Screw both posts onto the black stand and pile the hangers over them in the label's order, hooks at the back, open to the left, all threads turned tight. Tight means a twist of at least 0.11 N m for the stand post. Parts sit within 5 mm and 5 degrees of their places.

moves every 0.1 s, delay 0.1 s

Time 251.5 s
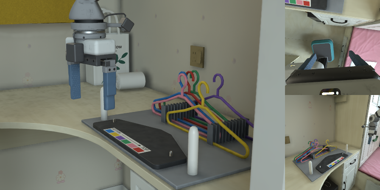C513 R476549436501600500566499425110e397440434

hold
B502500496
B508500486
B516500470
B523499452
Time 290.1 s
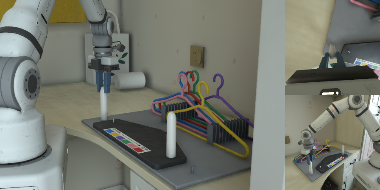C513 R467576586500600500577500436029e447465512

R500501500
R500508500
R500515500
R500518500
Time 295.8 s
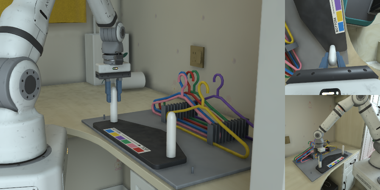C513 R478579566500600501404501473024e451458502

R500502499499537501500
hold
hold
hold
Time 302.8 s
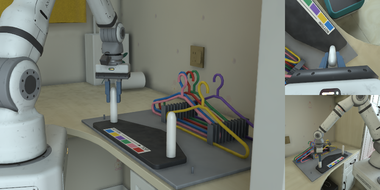C513 R478580566500600500401500515024e452458502

hold
R499500500500500501510
R499500500500500500507
hold
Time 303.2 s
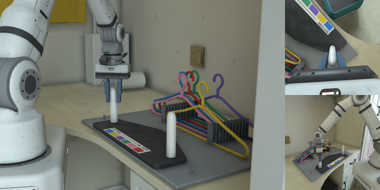C513 R477580566500600500401500516032e451458502

hold
R500500500500486501500
R500500500500463501500
R500500500500445500500
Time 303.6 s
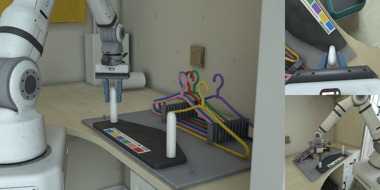C513 R477580566500600500400500502031e451458502

R500499500500439500500
R500499500500439501500
R501500500500439501500
R500500500500438500500
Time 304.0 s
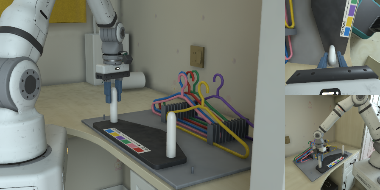C513 R477580566500600500434500425031e451458502

R500500500501438500500
R500500500501438501500
R500500500500439501500
R500500500500439500500
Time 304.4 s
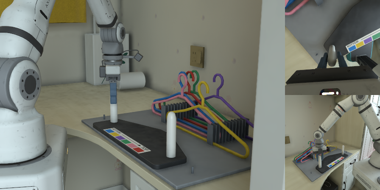C513 R478580566500600500518500402031e452458502

R500500500500438500500
R500500500500438500500
R500500500500438500500
R499499500500439500500
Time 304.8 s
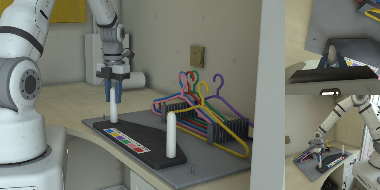C513 R478580566500600500588500453031e452458503

R500499500500439501500
R500500500500438501500
R500500500500438500500
R500500500501438500500
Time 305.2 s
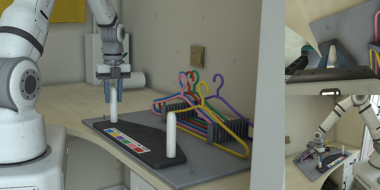C513 R477580566500600500592500539031e452459503

R500500500501439501500
R500500500500439501500
R500500500500438500500
R500500500501438500500
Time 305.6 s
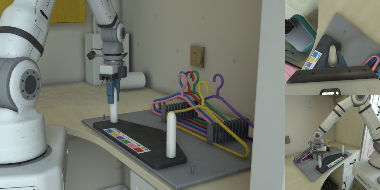C513 R477580566500600500527500596031e452459503

R500500499501439500500
R500499500500439500500
R500499500500438500500
R500500500500451500485
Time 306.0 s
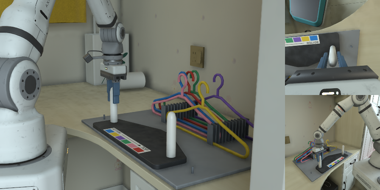C513 R477580566500600500442500581031e452458502

R500500500500476500500
hold
R500500500
R500500500500500500500
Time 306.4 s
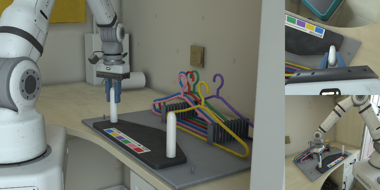C513 R478580566500600500419500558024e451458503

hold
R500500500500513500500
R500501500500537500500
R500501500500555500500
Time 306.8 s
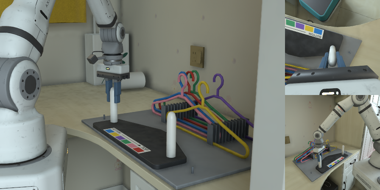C513 R477580566500600500428500569024e451458503

R500501500500561500500
R500501500500562500500
R500501499500562499500
R500501499499561499500
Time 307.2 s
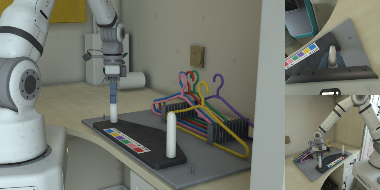C513 R477580566500600500507500600024e452458503

R500501499499561500500
R500501499499562499500
R500501498499562499500
R500501498499562500500
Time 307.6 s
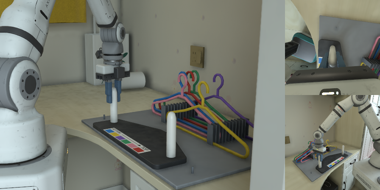C513 R477580566500600501582500557024e452458502

R500501498498561500500
R500501498498561500500
R499501498498562500500
R499501498498562500500
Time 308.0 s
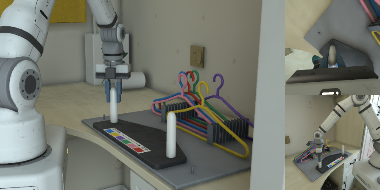C513 R478580566500600501596500472024e452458502

R499501498499561500500
R499501498499561501500
R498501498499562501500
R498501498499562501500
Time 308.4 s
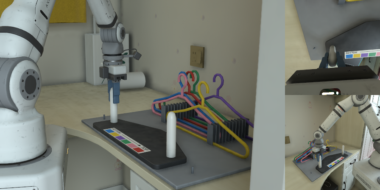C513 R478580566501600501538501408024e452458502

R498500499499562501500
R498500499499562501500
R498500499499561501500
R498500499499561501500
